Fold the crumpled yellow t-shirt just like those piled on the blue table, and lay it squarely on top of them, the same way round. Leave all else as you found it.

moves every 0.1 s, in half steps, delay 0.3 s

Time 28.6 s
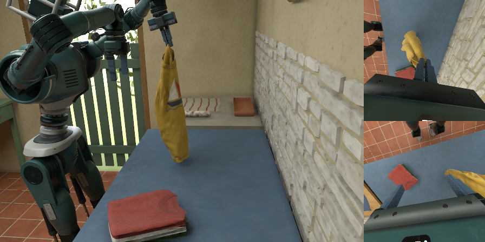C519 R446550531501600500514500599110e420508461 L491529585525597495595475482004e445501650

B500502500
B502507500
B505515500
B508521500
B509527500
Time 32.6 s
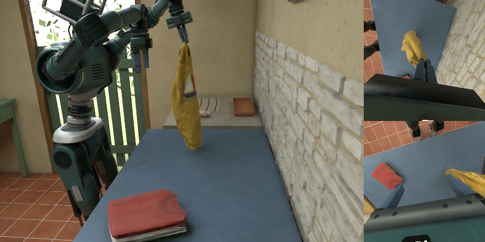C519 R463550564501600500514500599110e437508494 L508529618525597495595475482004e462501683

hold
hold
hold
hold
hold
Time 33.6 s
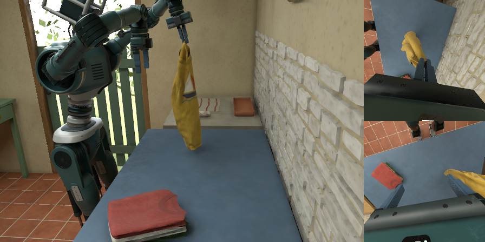C519 R463550564501600500514500599110e437508494 L508529618525597495595475482004e462501683

hold
hold
R499500498500500500496 L501500502500502500500
R498502484499498498500 L506500510504514498500
R495502467499498498494 L510502520506526500500
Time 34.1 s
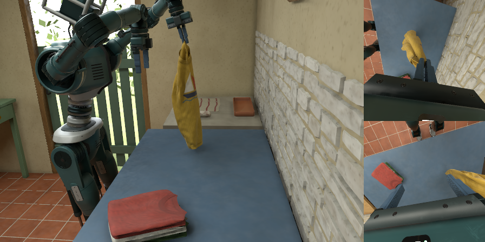C519 R463550564501600500514500599110e437508494 L508529618525597495595475482004e462501683

R494504459501498497500 L512502523508532499500
R493504457500498496496 L515502524508534499500
R493504457498498496500 L515500524508534499500
R494502459498498496496 L513500525508532499500
R494504459501496497500 L513502525507532497500
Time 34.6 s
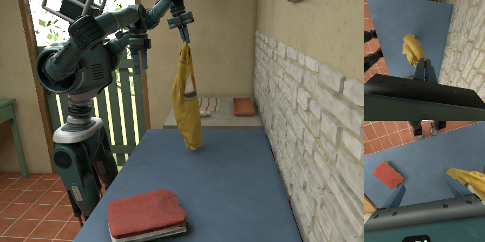C519 R463550558502600500513500599102e434510489 L510530622525597495591475466004e462503685

R496504458501496497496e466512471 L515502524509534496500e496506512
R495504457498498496500 L514502522510534498500e496504510
R494502459498498496497 L512500523508532499500e498506510
R494504459498498496500 L513502525508532499500e498508512
R494504459498498496496 L515502524508534499500
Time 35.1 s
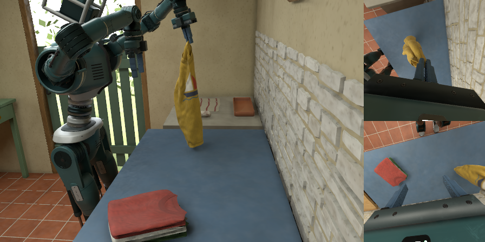C519 R461551548505600500510499599091e426514481 L514530628525597495577477441004e462506689

R494504459499498498500 L515502524508534499500
R494504459501498497496 L513502525508534499500
R494504459500496496500 L513502525510534498500
R493502457498496496496 L515502524510532498500
R495502457498498496500 L515500524508532499500
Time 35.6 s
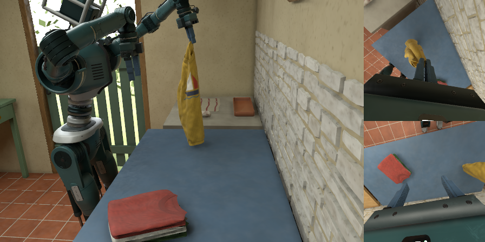C519 R459552536509600500508500600083e417518474 L518531635525597495552482417004e462508692

R496504458499498498496 L513500525508534499500
R494504459499498498500 L513502525508534499500
R494504459498498496496 L515502524508534499500e495502509
R494504459500498496500 L514502522507534497500
R494504459500498496496 L512500523509532496500
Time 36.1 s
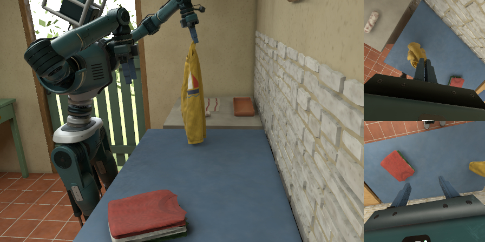C519 R458553525512599500506500600071e408524469 L521531641525597495524489404004e462511694

R494504459498498496500 L513502525510532498500
R494504459498496496497 L515502524508534499500
R494502459 L515502524508534499500
R495502461501498497500 L512500523508530499500
R496502476 L506500515506520500500
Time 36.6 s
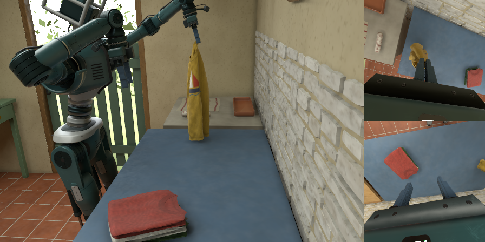C519 R456554515515599500504499600063e398530465 L524532647526597495497496400004e461512696

hold
hold
hold
R500500500
hold
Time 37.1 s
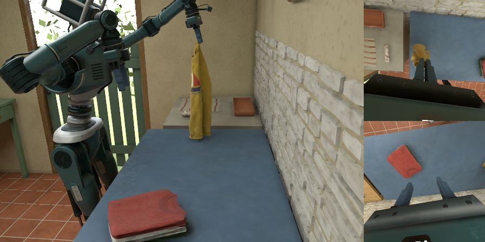C519 R455555506517598500502499600060e392534464 L527532652525597495473503404004e461513697

hold
hold
hold
hold
hold
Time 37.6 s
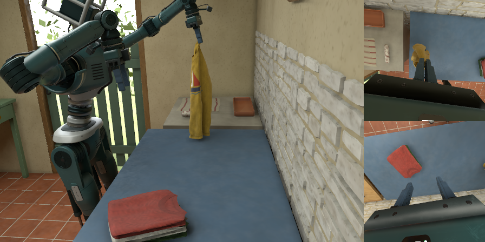C519 R455555506517599500502499600060e392534464 L527532652525597495473503404004e461513697

hold
hold
hold
hold
hold
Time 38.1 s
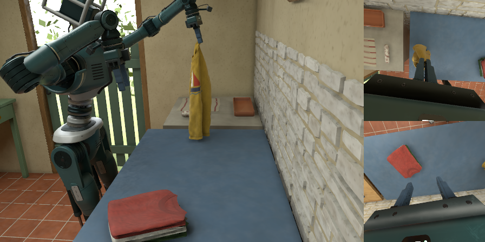C519 R455555506517599500502499600060e392534464 L527532652525597495473502404004e461513697

hold
hold
hold
hold
hold
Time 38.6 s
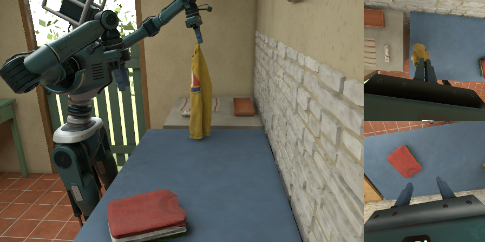C519 R455555506517599500502499600060e392534464 L527532652525597495473502404004e461513697

hold
hold
hold
L489524479501506502500
L477548460502510506500
L471560451503512507500e503514503
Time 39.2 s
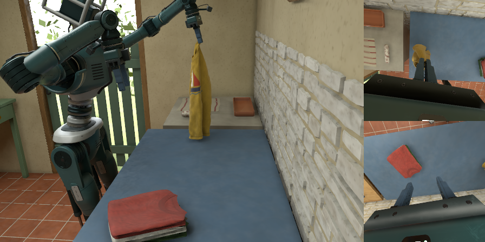C519 R455555506517599500502499600060e392534464 L527532652525597495473502404004e461513697

L469558452503510507500
L468556450502508506500
L469554446502506506500
L470554445502504504500
L469552446502504504500
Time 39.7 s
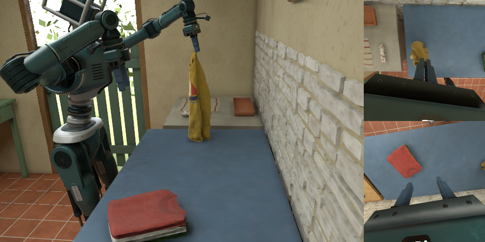C519 R455555506517599500502499600060e392534464 L522543643521598496466503406004e463516697

L469552446500504506500e516508480
L469552446e517506478
L469554446500504504500e518510475
L469552448502504504500
L469552446502504506500
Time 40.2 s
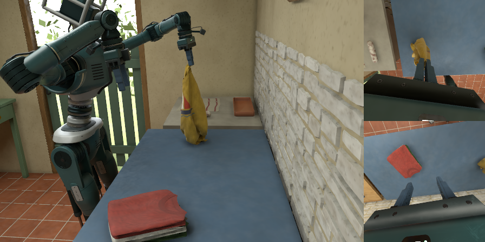C519 R455555506517599500502499600060e392534464 L514558629517599497462503408004e466520693

L469552446500504506500
L469554446500504504500
L471554447502504504500
L470554445502504504500e521512457
L469552446500502504500
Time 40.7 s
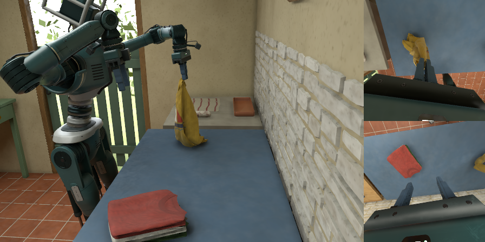C519 R455555506517599500502499600060e393534464 L505572614512599498459503409004e472523685

L470552450500502504500
L474552454
L478550457499500503500
L476552458500500504500
L476552458
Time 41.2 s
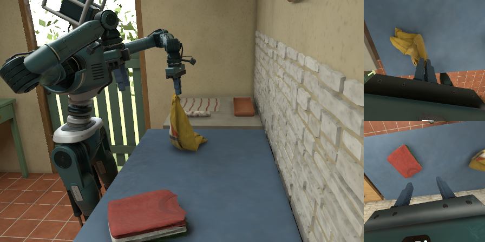C519 R455555506517599500502499600060e392534464 L498587600508600498456502410004e477528674

L476552458501500502500e509520455
L475552456501500502500e507520456
L475552456502500504500e507528454
L475552456e505530455
L476552458499500503500e502526454
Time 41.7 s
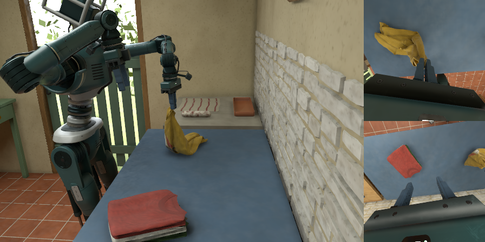C519 R455555506517599500502499600060e392534464 L491600589506600499456501410004e480534663

L476552458499500503500e500530454
Re498496501 L475550456
L475552456501500502500
L476552458502500504500
L475552456500500504500
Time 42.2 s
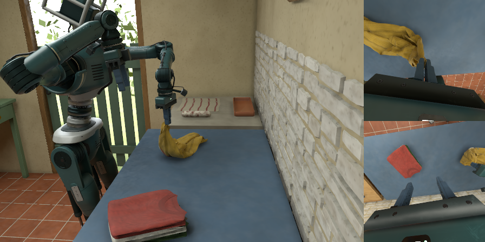C519 R455555506517599500502499600060e393534464 L485615578503600500456501410004e481542651

L475552456
L477556460
L479558461
L479560461
L482562462
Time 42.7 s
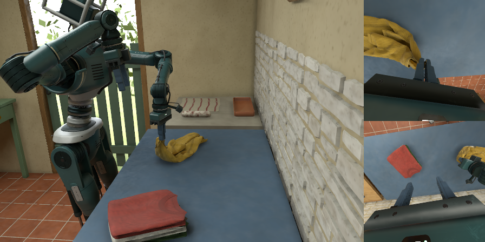C519 R455555506517599500502499600060e392534464 L478629566500600500456500410004e479552637

L482562462
L479560461e470536454
L479560461e465538454
L481556465e465536458
L489536479
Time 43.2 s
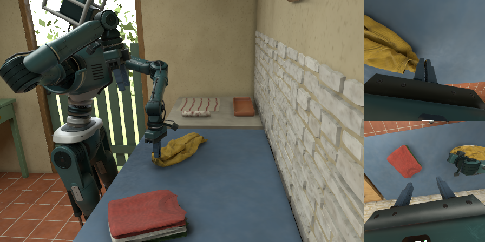C519 R455555506517599500502500600060e392534464 L473645556500600500456500410004e473563625

hold
L500500500
hold
L500500500
hold
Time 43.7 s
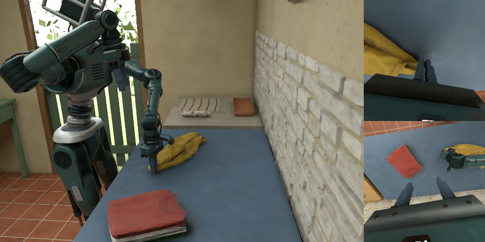C519 R455555506517599500502499600060e392533464 L470656549500600500456500410004e467570617

hold
L502500499
hold
hold
hold
L500504500500500500511
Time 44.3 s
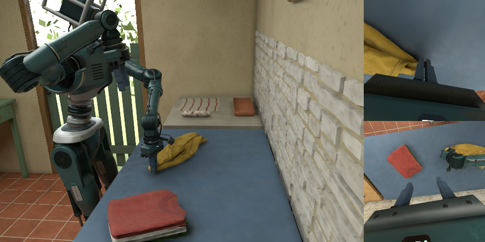C519 R455555506517599500502499600060e392533464 L470656549501600500456500410004e467570617

L499510498500500500526
L499512498
L499510498500500500521
L499504498
L498498496500500500509
L500494496
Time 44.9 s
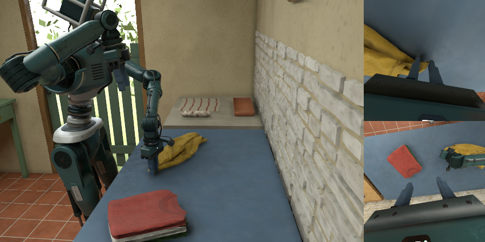C519 R455555506517599500502499600060e392533464 L470658548500600500456500410027e466571616

L500488496500500500505
L500462496
L500434496500500500505
L500420496
L500424496e518454507
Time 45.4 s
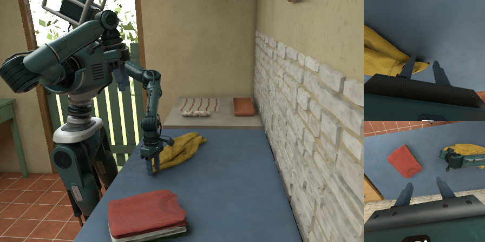C519 R455555506517599500502499600060e392533464 L469656547500600500456500410046e465571616

L501452497e511466500
L499482498
hold
hold
R501508508498502501497 L512484530500488500500
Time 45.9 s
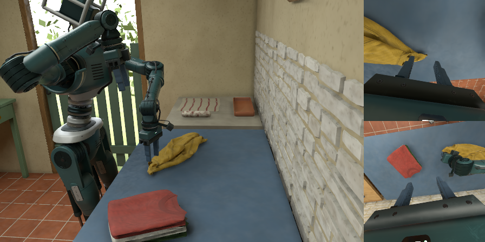C519 R455555506517599500502499600060e392534464 L470640546501600500456500410051e470561617

R502516516499506503500 L524468562500476500500
R505520522500506504500 L532460576500470500500
R502520521502506504500 L529460575501470502500
R501522519502506504500 L528460571501470502500e526468572
R501520519501506502497 L528460573500470500500e521466571
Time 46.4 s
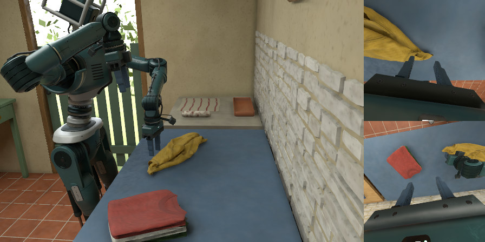C519 R455557508516599499505500600057e393533464 L472635554501600500467500406051e474558624

R502520521499506503500 L529462575500470500500e516466576
R502520521500508504500 L527462575501470502500
R503520518500508504500 L526460573503470501500
R503520518502506504497 L528460573502470499500
R501520519501506502500 L528460573500470500500
